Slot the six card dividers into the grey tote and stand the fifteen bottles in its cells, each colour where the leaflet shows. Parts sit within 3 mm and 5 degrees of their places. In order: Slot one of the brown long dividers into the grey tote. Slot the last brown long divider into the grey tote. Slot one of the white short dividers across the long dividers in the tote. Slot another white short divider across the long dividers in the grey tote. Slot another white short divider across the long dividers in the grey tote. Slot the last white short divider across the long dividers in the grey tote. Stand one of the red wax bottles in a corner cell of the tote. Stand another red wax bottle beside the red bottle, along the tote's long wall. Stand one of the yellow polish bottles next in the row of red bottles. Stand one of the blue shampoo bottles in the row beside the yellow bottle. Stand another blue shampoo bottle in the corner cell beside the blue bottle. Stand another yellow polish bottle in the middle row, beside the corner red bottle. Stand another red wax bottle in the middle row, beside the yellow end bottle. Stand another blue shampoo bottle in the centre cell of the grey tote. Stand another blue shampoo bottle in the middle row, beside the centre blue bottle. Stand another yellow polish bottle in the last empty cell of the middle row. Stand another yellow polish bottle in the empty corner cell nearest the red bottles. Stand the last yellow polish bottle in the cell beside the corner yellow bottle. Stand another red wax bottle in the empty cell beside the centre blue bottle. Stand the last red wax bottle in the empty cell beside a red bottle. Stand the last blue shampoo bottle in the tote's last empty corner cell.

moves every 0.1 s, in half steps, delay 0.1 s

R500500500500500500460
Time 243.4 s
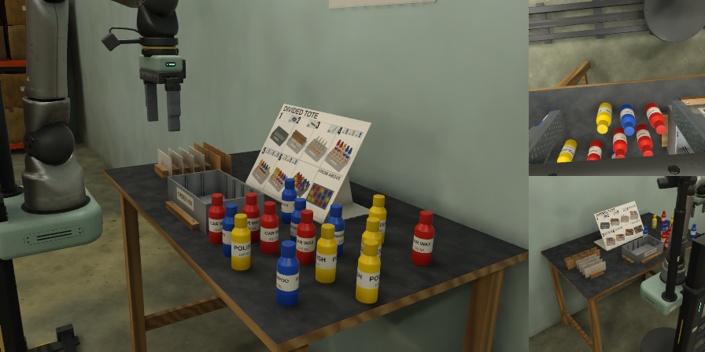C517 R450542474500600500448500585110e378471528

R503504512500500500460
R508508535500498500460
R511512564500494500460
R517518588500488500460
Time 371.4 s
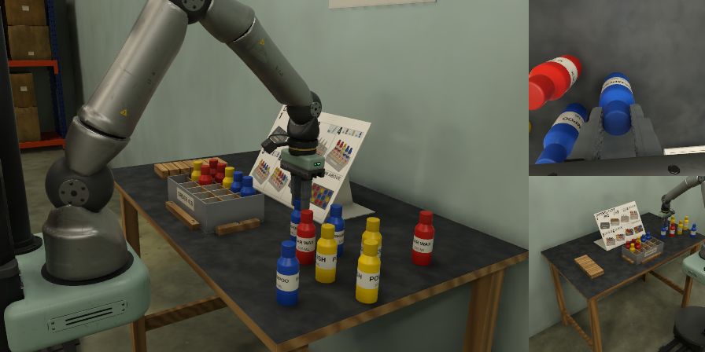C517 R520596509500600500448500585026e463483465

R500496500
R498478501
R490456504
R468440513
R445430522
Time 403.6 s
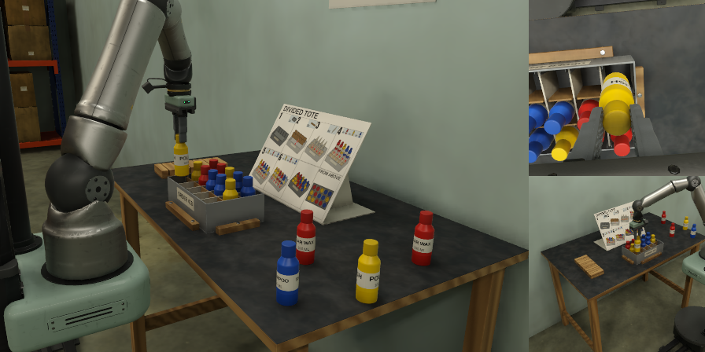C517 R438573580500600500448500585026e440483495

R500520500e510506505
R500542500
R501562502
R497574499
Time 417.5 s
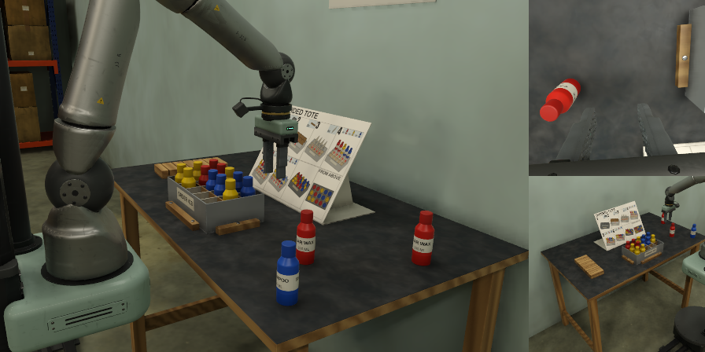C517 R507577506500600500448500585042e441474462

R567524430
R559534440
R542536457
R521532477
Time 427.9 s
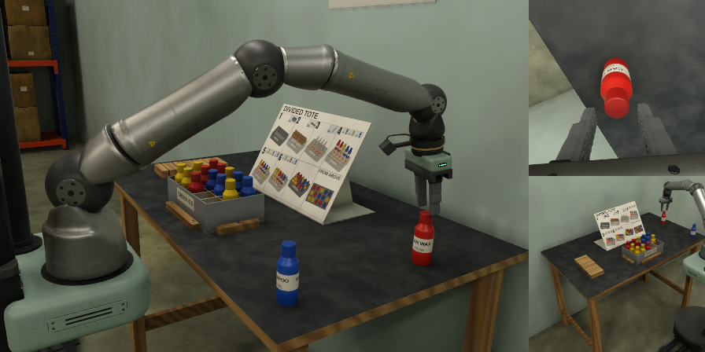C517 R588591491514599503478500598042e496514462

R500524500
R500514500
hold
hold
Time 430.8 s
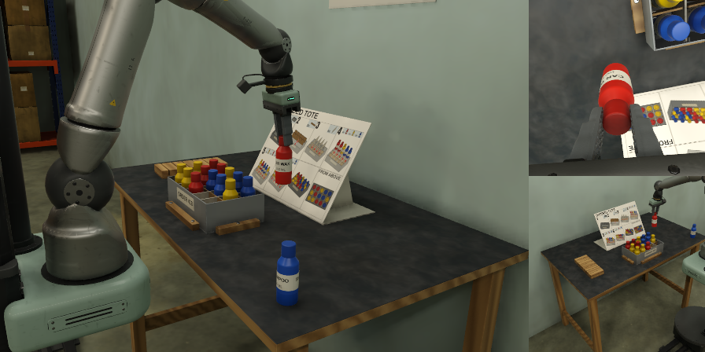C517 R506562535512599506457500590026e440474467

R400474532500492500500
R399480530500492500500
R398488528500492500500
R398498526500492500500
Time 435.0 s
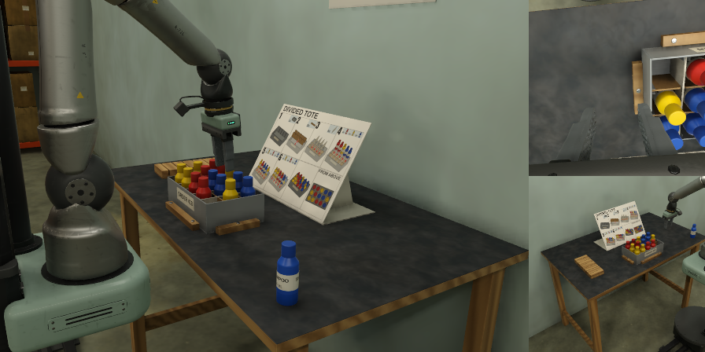C517 R477574513508599506448499585042e416470457

R551502404496500505500
R550502406
R550502403497500502500
R550502403495500503500
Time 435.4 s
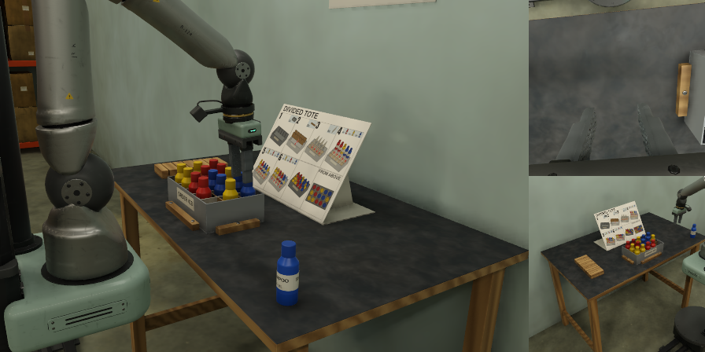C517 R488575492505600504448499585042e415470455

R550504403496500505500
R548506404498500504500
R551508404497500502500
R550514406497500502500
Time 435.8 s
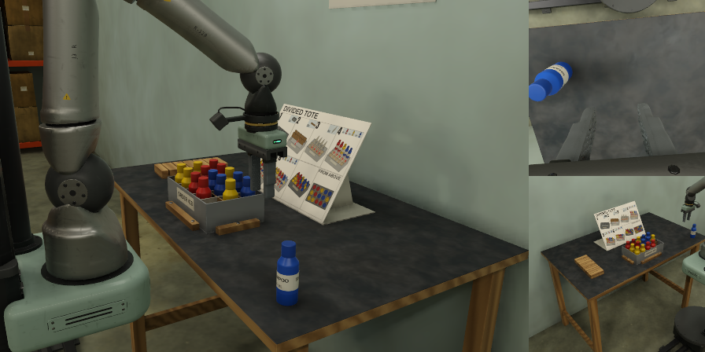C517 R499576470502600502448499585042e421470454

R547522409497500502500
R542532420497500502500
R534540437
R519538462
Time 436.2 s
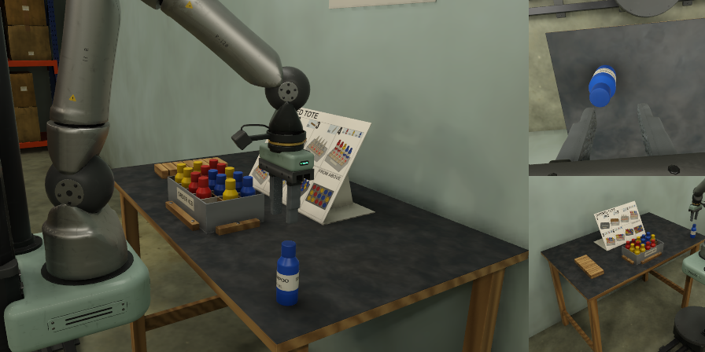C517 R509581451500600500448500585042e433471453

R508530486
R501516497
R500506500
hold
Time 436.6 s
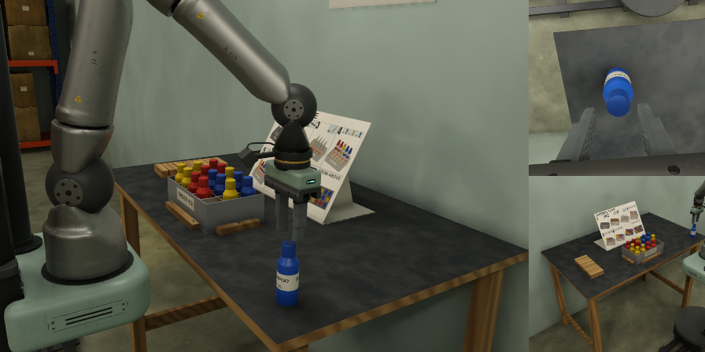C517 R511587448500600500448500585042e439473452

hold
R499514503e509502492
R499530503
R501536502
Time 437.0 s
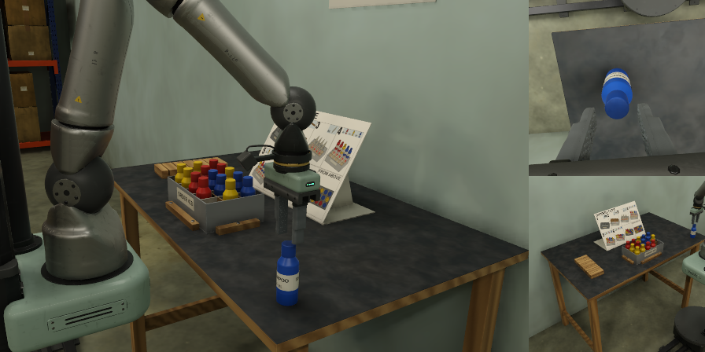C517 R511589448500600500448500585042e440473452

R499534503
R500522500
R499512498
R500504500
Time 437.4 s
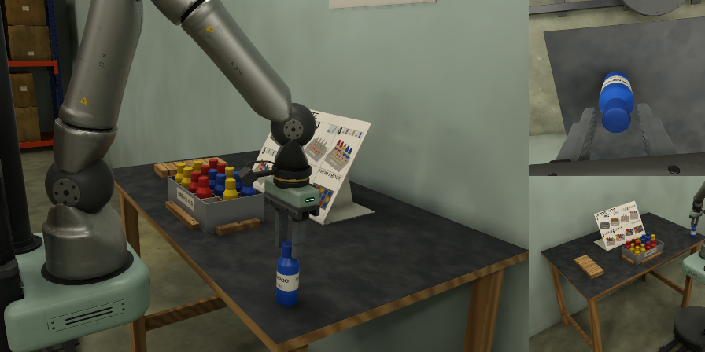C517 R511596448500600500448500585042e445474451

hold
R500500500500500500460
R500500500500500500460
R500500500500500500472
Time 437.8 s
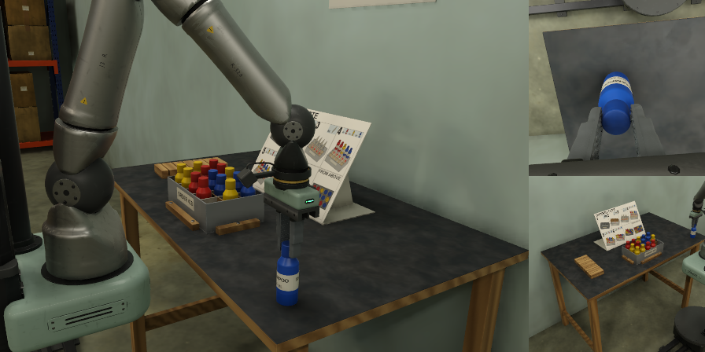C517 R511596448500600500448500585025e445474451

hold
R500496500
R499482506
R496464517
R488456545
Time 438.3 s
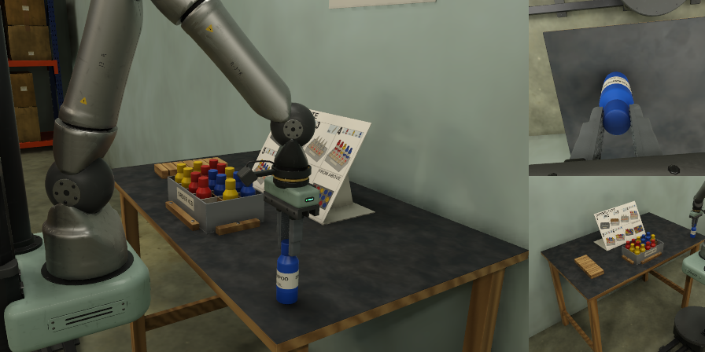C517 R511593449500600500448500585025e442473452

R480452574
R473456590
R470462592
R467468594
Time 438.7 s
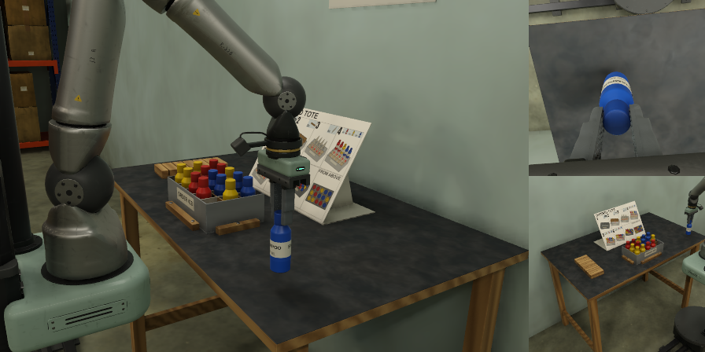C517 R506583466500600500448500585025e432471455

R463470596
R460470595
R459472594
R457474593
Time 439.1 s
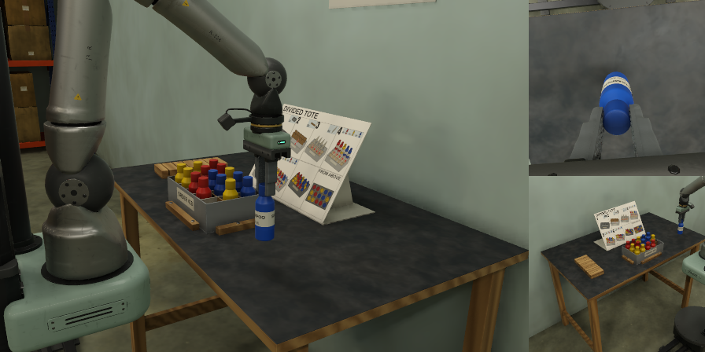C517 R498577484500600500448501585025e427470457

R454476592
R450476590
R447474589
R443478587
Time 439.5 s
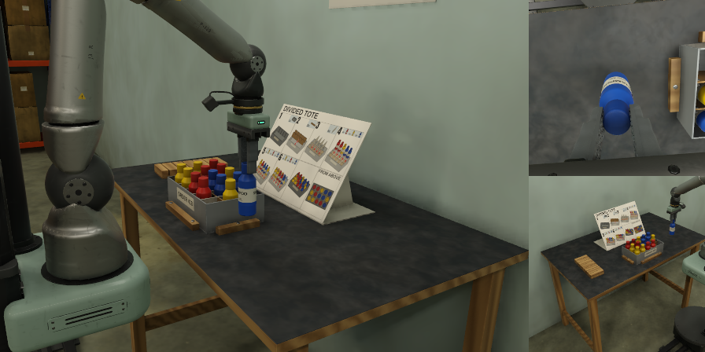C517 R488572505500600500448501585025e423470458

R443482587
R440486585
R440492582
R448506568
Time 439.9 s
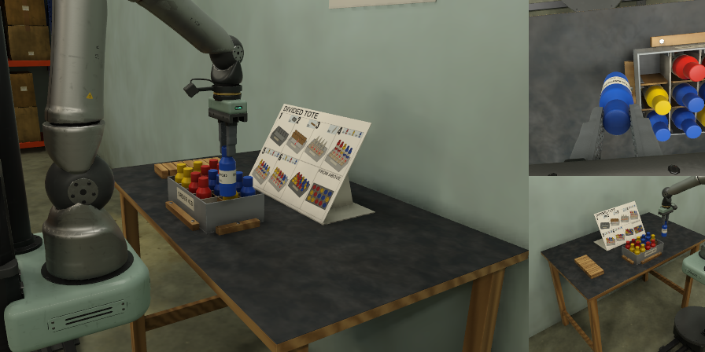C517 R473567526500600500448500585025e424470462

R459516551
R476524529
R491524512
R498516501
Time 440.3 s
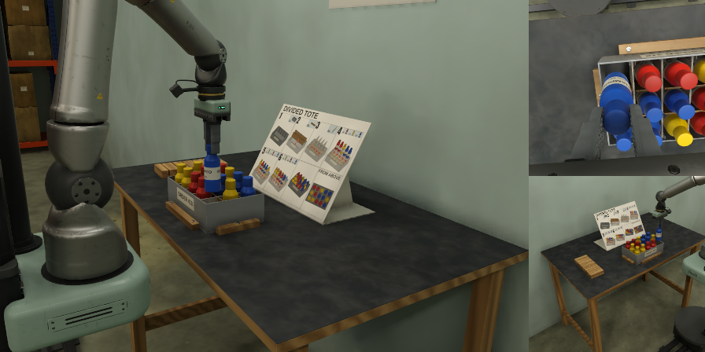C517 R466570536500600500448500585025e427471465

hold
hold
hold
R502520499503500501500
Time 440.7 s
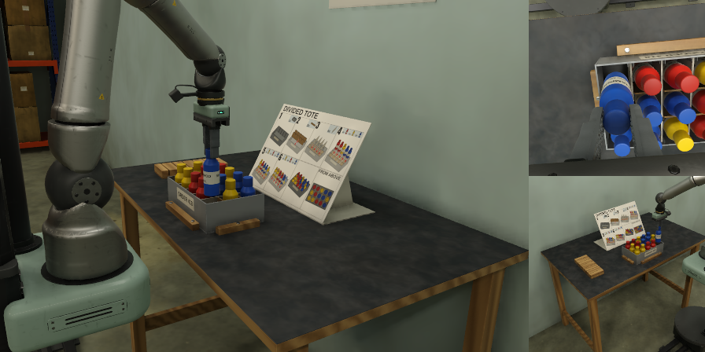C517 R465573536500600500448500585025e428471466

R502544499
R502566499
R500576500
R500570500
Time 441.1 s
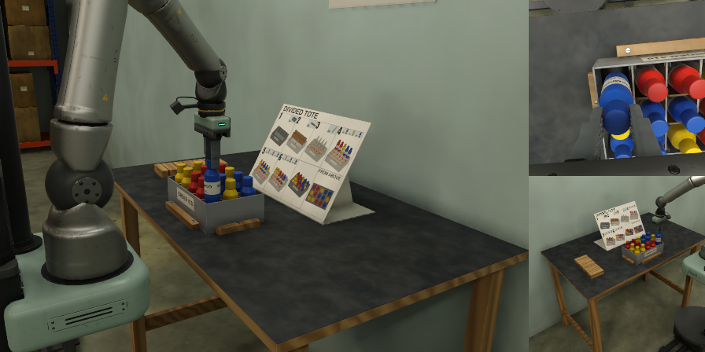C517 R466584536500600501448499585025e434473470

R500556500
R499534498
R500516500
hold
